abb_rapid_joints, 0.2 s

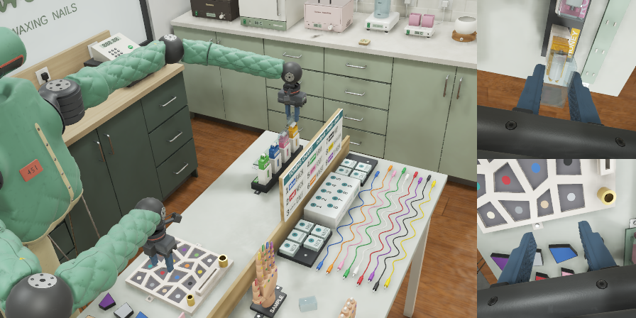R joints 94 31 -116 129 -104 70 23, 513 -21 149, 0 0 -100, 98 -21 0, 50. L joints 84 78 -95 74 91 -78 -107, 712 843 189, 0 1 -100, -97 23 0, 27. Torso joints 827. Base. Camera 1163 -902 1246, -31 76 -57, 94 32 -9
T_ROB_R: MoveAbsJ [93.6,30.8,-115.5,129.5,-103.6,70.0,22.8], vmax, fine, tool0;
T_ROB_R: g_MoveTo 50.4;
T_ROB_L: MoveAbsJ [83.5,78.1,-95.4,74.2,91.2,-77.7,-107.2], vmax, fine, tool0;
T_ROB_L: g_MoveTo 27.4;
Set_torso [827.1];
Set_base [0.0,0.0,0.0];

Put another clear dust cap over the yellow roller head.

T_ROB_L: MoveAbsJ [82.7,77.9,-95.5,73.8,91.4,-76.8,-107.3], vmax, fine, tool0;
T_ROB_L: g_MoveTo 22.4;
Set_base [-0.1,0.0,0.0];
